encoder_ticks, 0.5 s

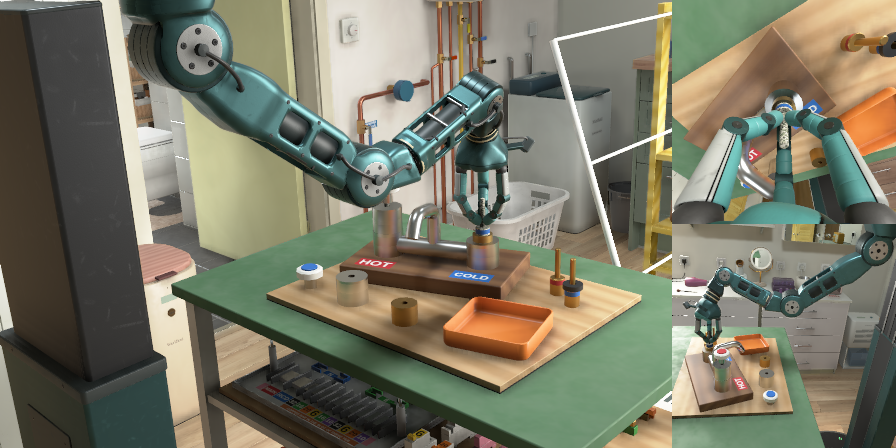R joints 8 44 71 26 -84 142, 648 -33 138, 0 0 -100, -82 -57 0, 3, tips 0 -10 152, 9 5 152, -9 5 152. Torso joints 757. Base. Camera -512 -925 631, 63 70 -32, 73 -68 -6
2140,2548,2858,2343,1094,3661,3,0,-10,152,9,5,152,-9,5,152,757,0,0,2048

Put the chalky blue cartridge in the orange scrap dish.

2140,2564,2889,2341,1051,3681,0,0,5,144,-8,-5,141,9,-6,140,757,0,0,2048
